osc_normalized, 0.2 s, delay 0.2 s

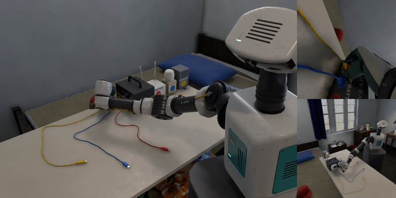R 323 -797 38, -61 -27 -74, 40 -92 0, 16, tips 15 25 124, 15 68 126, 7 44 66, -10 42 58, -22 42 53. Base. Camera 448 442 767, -21 -84 -51, -97 25 -1

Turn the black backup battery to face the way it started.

[0.023, 0.005, 0.047, 0.000, 0.000, 0.000, 0.68, -0.002, 0.007, 0.000, 0.000, 0.000, 0.000, 0.000, -0.002, 0.008, 0.000, 0.005, 0.009, 0.001, -0.007, 0.017, 0.000, 0.000, 0.000]
